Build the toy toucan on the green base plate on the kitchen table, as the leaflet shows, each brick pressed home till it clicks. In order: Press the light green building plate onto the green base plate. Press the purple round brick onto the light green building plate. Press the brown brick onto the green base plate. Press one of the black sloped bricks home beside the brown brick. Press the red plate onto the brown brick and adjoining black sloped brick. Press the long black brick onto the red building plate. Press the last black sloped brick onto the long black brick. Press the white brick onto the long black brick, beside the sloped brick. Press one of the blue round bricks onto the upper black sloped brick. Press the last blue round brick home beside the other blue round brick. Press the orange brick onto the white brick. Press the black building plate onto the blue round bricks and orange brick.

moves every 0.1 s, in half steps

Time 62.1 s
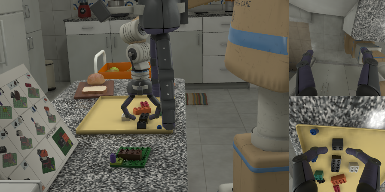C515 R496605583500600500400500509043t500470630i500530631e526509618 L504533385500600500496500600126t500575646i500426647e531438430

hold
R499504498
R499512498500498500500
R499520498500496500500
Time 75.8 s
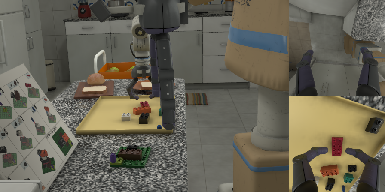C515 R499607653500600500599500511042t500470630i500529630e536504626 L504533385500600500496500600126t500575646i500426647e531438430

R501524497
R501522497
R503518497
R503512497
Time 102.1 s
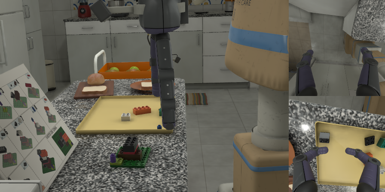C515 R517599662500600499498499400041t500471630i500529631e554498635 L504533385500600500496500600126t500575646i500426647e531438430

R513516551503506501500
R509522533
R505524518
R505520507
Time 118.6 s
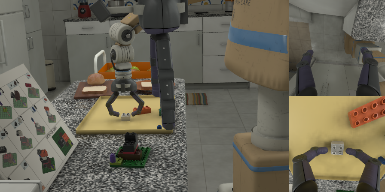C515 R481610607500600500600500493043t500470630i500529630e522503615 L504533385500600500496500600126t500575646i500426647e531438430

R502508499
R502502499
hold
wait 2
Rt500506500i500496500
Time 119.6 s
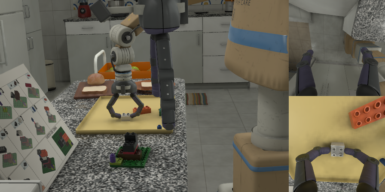C515 R481611607500600500600500493033t500476630i500525630e522504615 L504533385500600500496500600126t500575646i500426647e531438430

Rt500497500i500496501
Ri500499501
Rt500504498i500493497
Rt500512495i500484492
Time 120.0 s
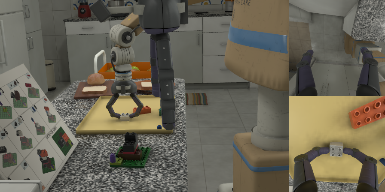C515 R481611607499600500600500493030t500475630i500521630e522504615 L504533385500600500496500600126t500575646i500426647e531438430

Rt500516493i500479488
Ri500480490
hold
Ri500479489
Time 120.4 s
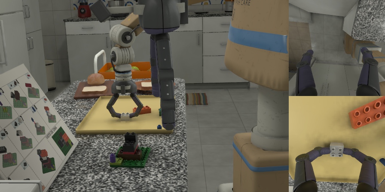C515 R481611607500600500600500493026t500478629i500520630e522504614 L504533385500600500496500600126t500575646i500426647e531438430

hold
hold
R504488499
R503480497
R502464495
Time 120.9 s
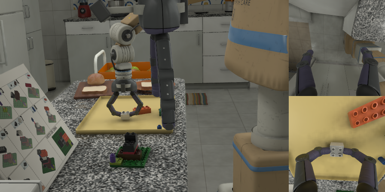C515 R481609607499600500600501493026t500478629i500520630e522503615 L504533385500600500496500600126t500575646i500426647e531438430

R503450490
R504440477e495464504
R505440462
R504450445501502497500
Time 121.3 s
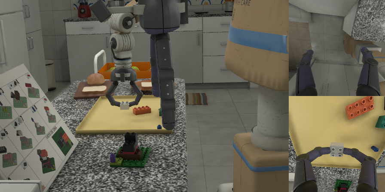C515 R481597601499600500600501492026t500478629i500520630e523496617 L504533385500600500496500600126t500575646i500426647e531438430

R507460429
R507470412500502500500
R508476398500504500500
R509480391
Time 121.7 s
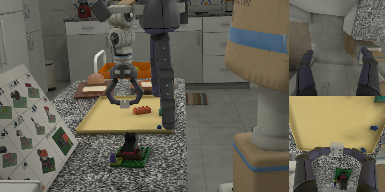C515 R482592585499600500600501490026t500478629i500520630e519493613 L504533385500600500496500600126t500575646i500426647e531438430

R509482389499504498500
R508482388
R509482389500504500500e455494429
R510484389500504500500
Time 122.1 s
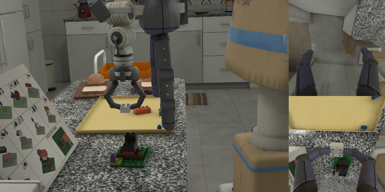C515 R484589560500600501599500487026t500478629i500520630e510493601 L504533385500600500496500600126t500575646i500426647e531438430

R508484388498504501500
R509486391497504499500
R509488396
R509490400500502500500
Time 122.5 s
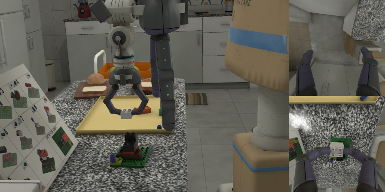C515 R485587540500600500599500485026t500478629i500520630e503493584 L504533385500600500496500600126t500575646i500426647e531438430

R508492405500502500500e482494410
R506496421498502501500e486486420
R505504436498502501500e494494436
R505520453
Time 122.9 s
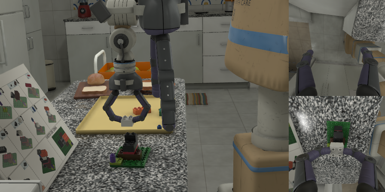C515 R486587521500600500599500484026t500478629i500520630e501492567 L504533385500600500496500600126t500575646i500426647e531438430

R505534468
R502538484
R502534495
R502526499
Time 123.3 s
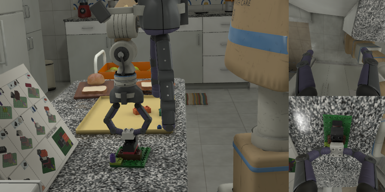C515 R487594517501600500599499484026t500478629i500520630e501497562 L504533385500600500496500600126t500575646i500426647e531438430

R501514502
R503506503
hold
hold
hold
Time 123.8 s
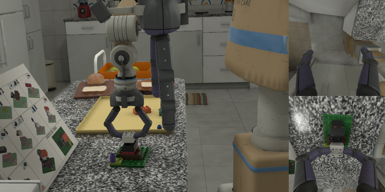C515 R487597517500600500599500484026t500478629i500520630e501499561 L504533385500600500496500600126t500575646i500426647e531438430

hold
hold
R501498504
R502498506
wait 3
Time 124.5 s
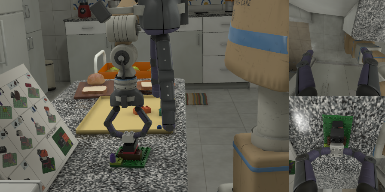C515 R487597518500600500599500484026t500478629i500520630e501499562 L504533385500600500496500600126t500575646i500426647e531438430

R501498502500502500500
R502502506
R502504506
R504504505
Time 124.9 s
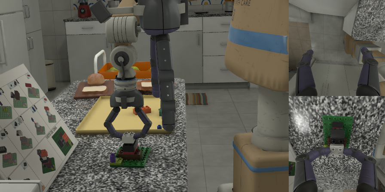C515 R486598519500600500598500483026t500478629i500520630e501500562 L504533385500600500496500600126t500575646i500426647e531438430

R503504501
R503506501
R503508501
R503508501
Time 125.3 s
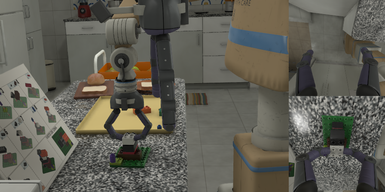C515 R487599518500600500598500483026t500478629i500521630e501500562 L504533385500600500496500600126t500575646i500426647e531438430

R503510501
R503514501
R503512501
R503512501i500480490
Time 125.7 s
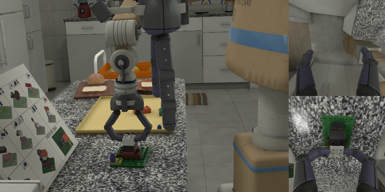C515 R487600518500600500598500483026t500478628i500521629e501501562 L504533385500600500496500600126t500575646i500426647e531438430

R503514501
R503514503
R503498501
R503496501
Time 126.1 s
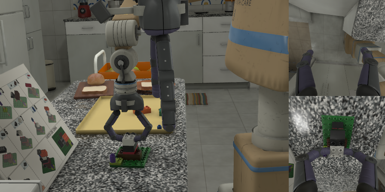C515 R486600519500600500599500483026t500478628i500521629e501501562 L504533385500600500496500600126t500575646i500426647e531438430

hold
hold
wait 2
R503498503t500507497i500488495
Rt500501500i500498500
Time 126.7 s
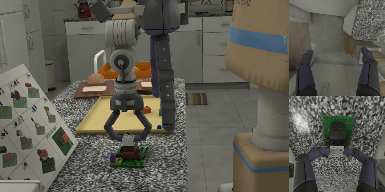C515 R486600518500600500599500483026t500478628i500521629e501501562 L504533385500600500496500600126t500575646i500426647e531438430

Rt500498500i500502500
Rt500496500i500504500
Rt500494500i500506500
R503496501t500494501i500506501
R503488501t500496501i500504501
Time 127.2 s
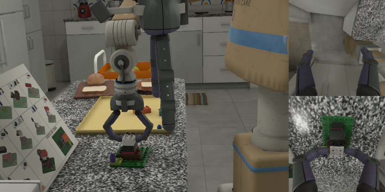C515 R487600519500600500598500483036t500473629i500526629e501501562 L504533385500600500496500600126t500575646i500426647e531438430

R503476503501502502500t500499501
R505458509
R508444516500506500500
R513446534500512500500
